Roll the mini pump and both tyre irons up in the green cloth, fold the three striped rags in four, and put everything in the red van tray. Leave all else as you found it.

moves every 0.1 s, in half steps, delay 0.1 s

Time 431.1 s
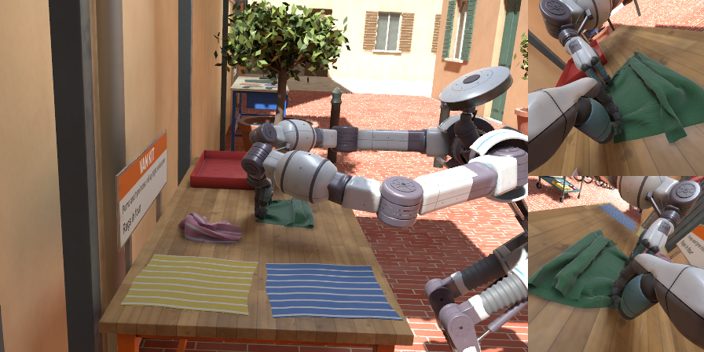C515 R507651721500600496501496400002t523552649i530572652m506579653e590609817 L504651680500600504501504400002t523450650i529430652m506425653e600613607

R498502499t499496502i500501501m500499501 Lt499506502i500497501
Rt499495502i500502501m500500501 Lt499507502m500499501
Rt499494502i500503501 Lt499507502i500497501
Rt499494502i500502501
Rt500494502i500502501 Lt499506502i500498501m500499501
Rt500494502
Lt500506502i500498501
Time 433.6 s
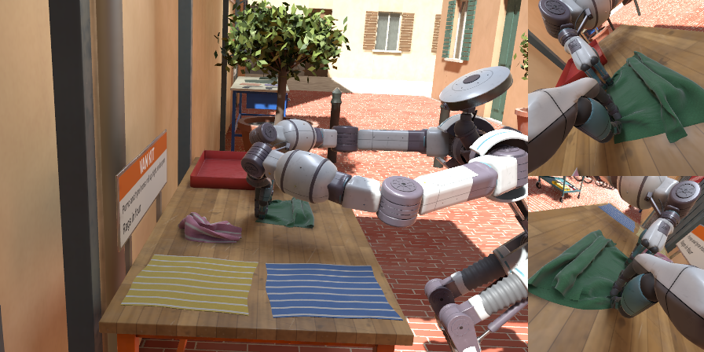C515 R507651721500600496501496400000t522552650i530570653m506571653e590609817 L504651680500600503501503400000t522449650i530430653m506431652e600613607

Rt502516493i499488495m501495498 Lt502483493i499513495m500503499
Rt502518493i500486495m501495498
Lt502482493i499514495m500502499
hold
Rt503518493i499485495m500496499
Li500515495m500503500
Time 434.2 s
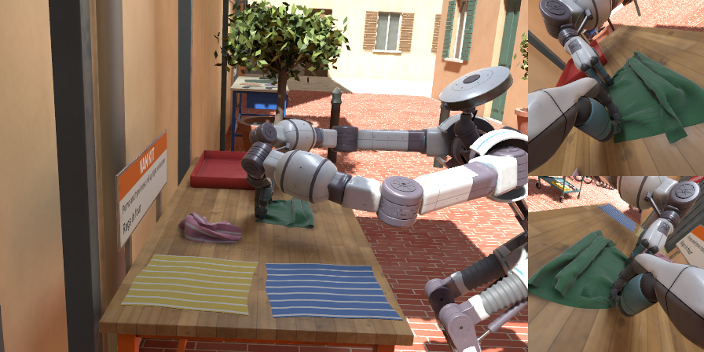C515 R507651721500600496500496400000t522553651i531569654m506568652e590609817 L504651680500600504501504400000t522449651i529431653m506435652e600613607

hold
Rt503519492i499484494m500495498 Lt502481492
Lt502480492i500516494m500503499
Rt503520492
hold
Lt503480492m501503499
Rm500495498
Ri498484493
R500504500 L500504500
R500500500 L500502500t503479492
R500496500 L500496500
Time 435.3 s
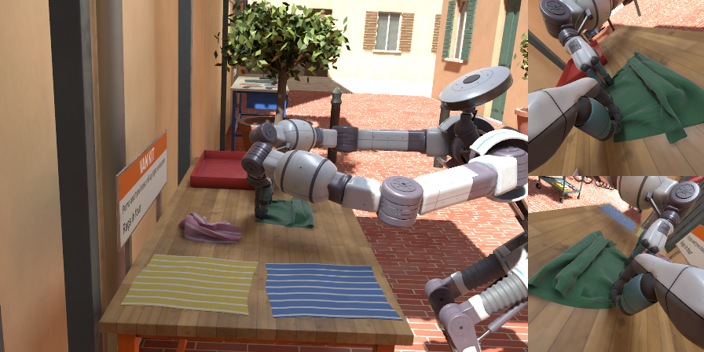C515 R507650721500600496501496400000t521554651i530569654m506567653e590609817 L504651680500600504501504400000t522448651i530432654m506435652e600613607

R500490500 L502490501i499516494m500504498
R503486500 L502486501
R503484500 L504484501i498517493m500505498
R503482500 L506484499t502479491i498517493
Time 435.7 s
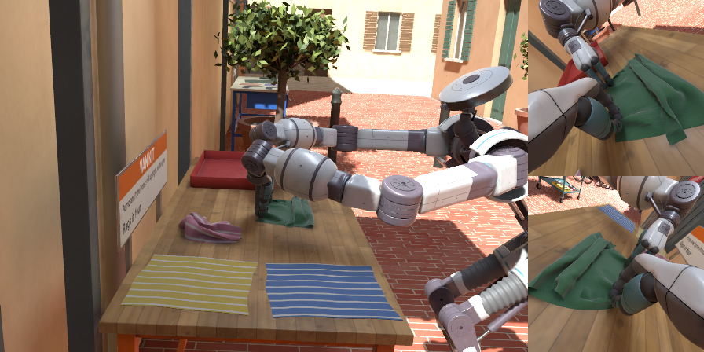C515 R508648721500600496501496400000t521554651i530569654m506567653e590608817 L505648680500600503501503400000t522448652i530432654m506435652e600612607

R506482499 L507482501
R507480501 L510480500t503478491
R509480502 L510480500
R507484501 L508484499
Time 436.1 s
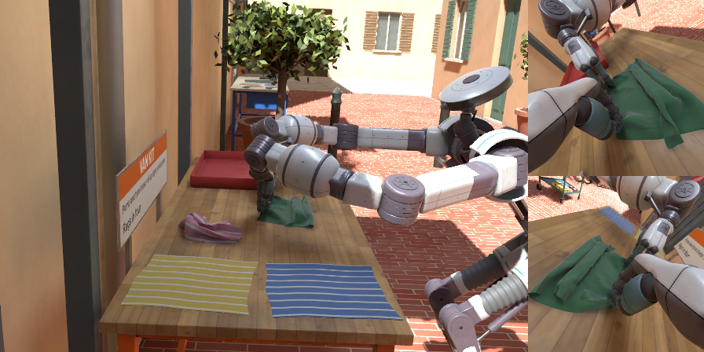C515 R509644721500600496500496400000t521554651i530569654m506567653e590606818 L507644680500600503501503400000t521448652i530432654m506436653e601610605

R506490499e502488504 L506488499
hold
hold
hold
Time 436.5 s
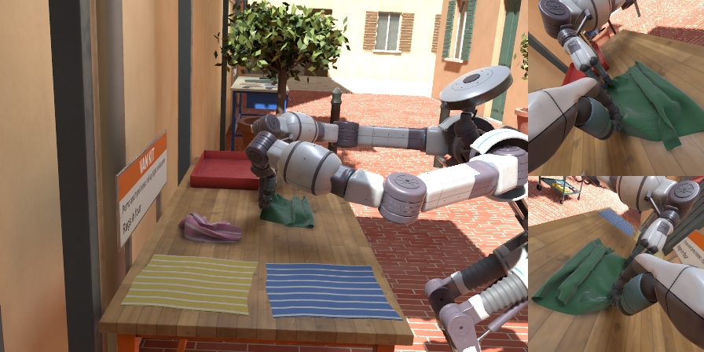C515 R510642721500600496501496400000t521554651i530569654m506567653e591604819 L507642680500600503501503400000t521448652i530431654m506436653e601610605

hold
hold
hold
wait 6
R506496499502500504500 L507496501500500503500
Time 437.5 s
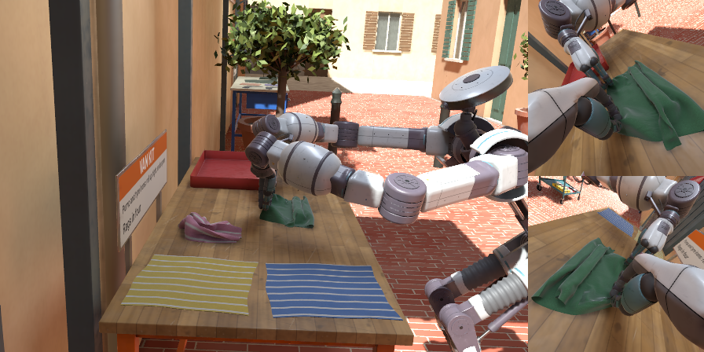C515 R510642721500600496501496400000t521554651i530569654m506567653e591605819 L507642680500600503501503400000t521448652i530431654m506436653e601610605

R513490500501500508500 L516492500499500507500
R522482502500500513500 L524486499500500510500
R528478504499500517500 L528482499502500514500e528494458
R530480501498500519500 L531482499500500516500
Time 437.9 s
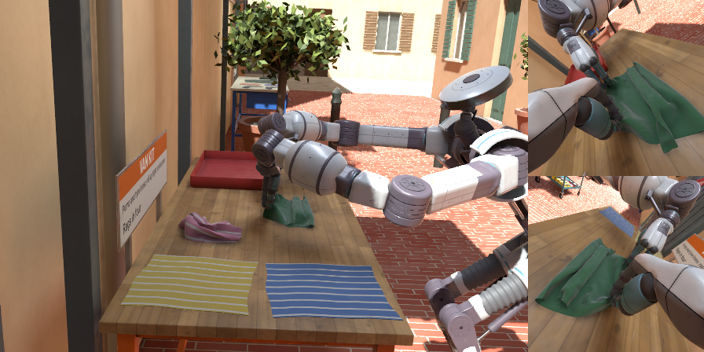C515 R514639721491600497501497400000t521554651i530569654m506567653e593603825 L511640680492600503500503400000t521448652i530431654m506436653e606609598

R530482501499500517500 L534484499500500516500
R530484501500500516500 L533486500500502516500
R531488499500500513500e520486536 L531488499502502514500
R533490500500500513500 L534486499500500513500
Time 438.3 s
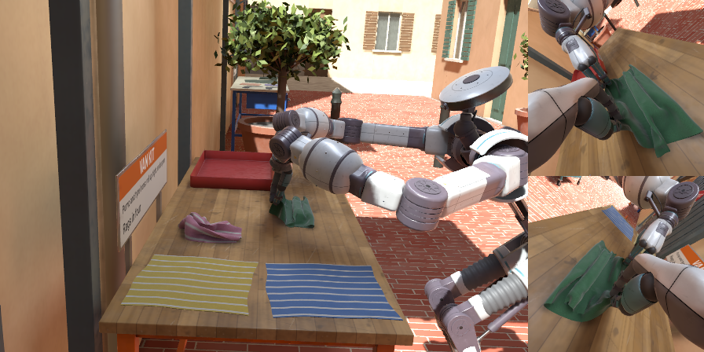C515 R520636721478598497501497400000t521554651i530569654m506567653e597601834 L518637680480598504499503400000t521448652i530431654m506436653e613609589

R533488500500500513500 L536488500500500513500
R533490500500500513500 L534490502502500514500
R533494500499498514500 L534492499502500514500
R533498500499498514500 L534494499500500513500
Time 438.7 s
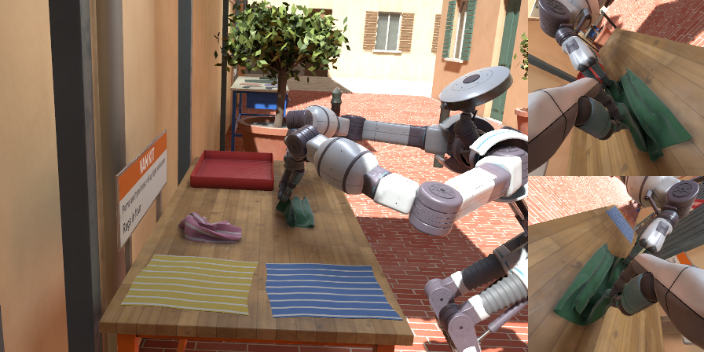C515 R527634721468595497502497400000t521554651i530569654m506567653e601600840 L526634680470595504500504400000t521448652i530431654m506436653e620610582

R534502502499500514500 L536498500499500514500e535496469
R536504500499500514500 L536502500500500516500e539498467
R536508500499500514500 L536506500502500517500e540504468
R534512499500500516500 L536510500501502518500e542506469
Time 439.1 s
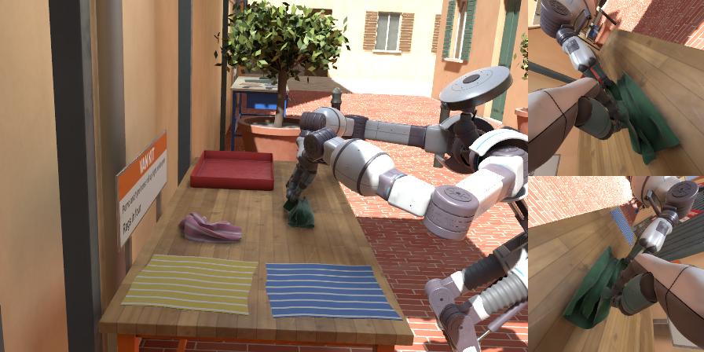C515 R534634721457590496502497400000t521554651i530569654m506567653e606601847 L533634680459591503499503400000t521448652i530431654m506436653e628610575

R533514500500500516500 L536514500499502517500
R533514500499498514500 L533516500500500516500
R532516502499498514500 L533516500500500516500
R530518501499500514500 L530518501500500516500
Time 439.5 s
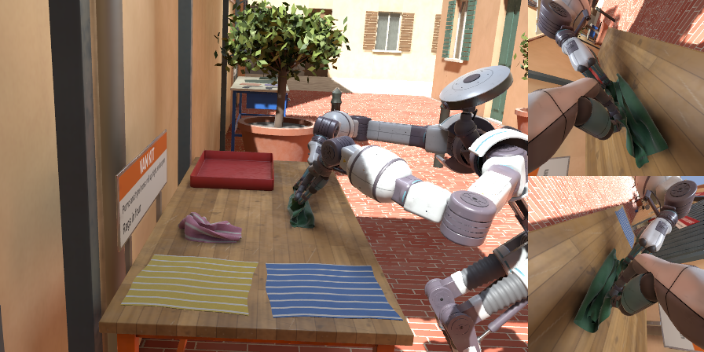C515 R540637721447585496503497400000t521554651i530569654m506567653e610603852 L540637680447585503499503400000t521448652i530431654m506436653e637611569

R528520499500500513500e513506516 L530518501500500513500
R526522500500500513500 L528522499500502513500
R524522501500500513500 L526524500500502513500
R520520500500500510500 L521522499500500510500
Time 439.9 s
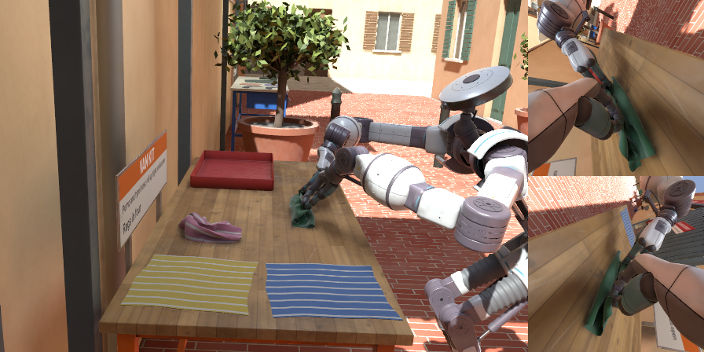C515 R546642721438579496503497400000t521554651i530569654m506567653e613606855 L546642680439579503498503400000t521448652i530431654m506436653e644613565

R513514500499500507500 L516514500499500507500
R507508501 L507508501
hold
hold
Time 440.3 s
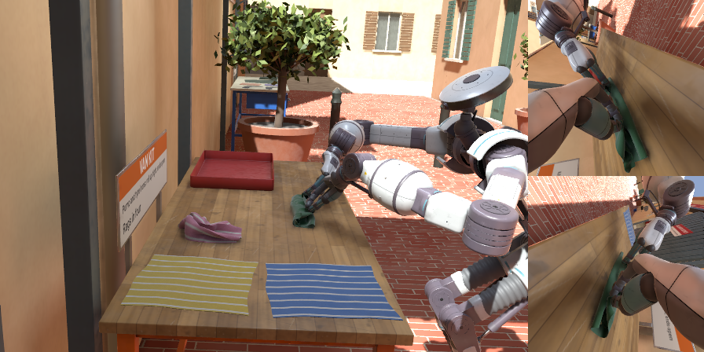C515 R548643721436576496503497400000t521554651i530569654m506567653e614608856 L548644680436577503498502400000t521448652i530431654m506436653e647614564

hold
hold
R503500500502500501500 L503500500502500501500
R507500501500500503500 L508500499500500503500
R513502500499500504500 L514502498499500504500
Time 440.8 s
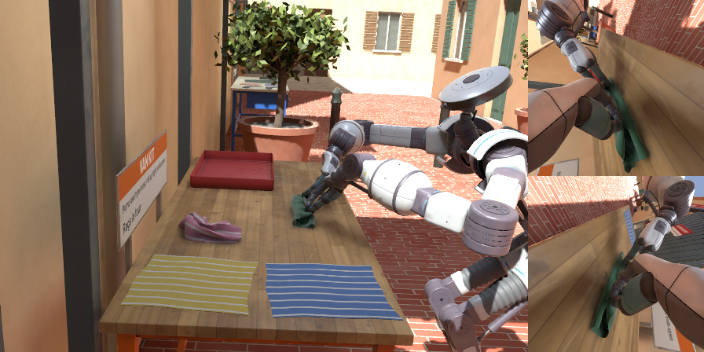C515 R548643721435576496503498400000t521554651i530569654m506567653e614608857 L548644680436576503498503400000t521448652i530431654m506436653e648614563

R516504502501500506500 L516502500501500506500
R517504501501500506500 L516504500501500506500
R516504500 L516506500499500504500e515490491
R514506501500500503500 L516506500499500504500e513490493
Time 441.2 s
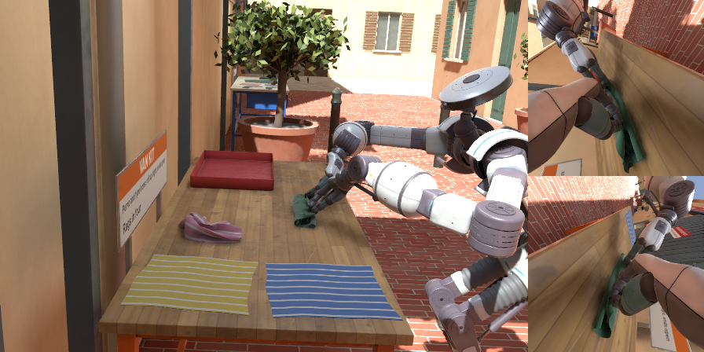C515 R551644721433574496503498400000t521554651i530569654m506567653e616609858 L551644680433574503498503400000t521448652i530431654m506436653e651613561

R514506501499500504500 L516506500e513498493
R516508500 L516508500500500503500
R514510501500500503500 L514508501500500503500
R514510501 L513510500500500503500
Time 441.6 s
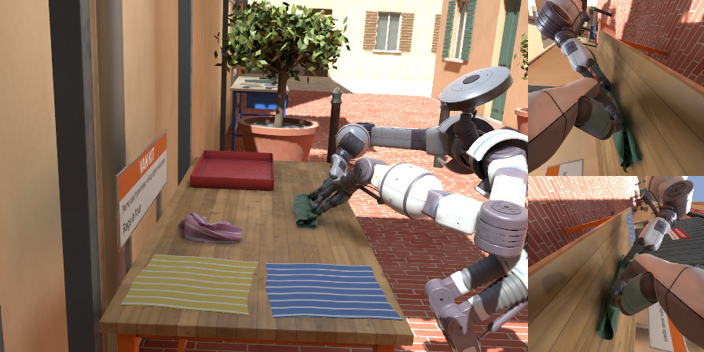C515 R554646721431572496503497400000t521554651i530569654m506567653e617612859 L555646680431572503498502400000t521448652i530431654m506436653e654613560

R513510500500500503500 L513512500500500503500
R510510500 L510510500
R507508501 L506508499
R503504500 L503504500
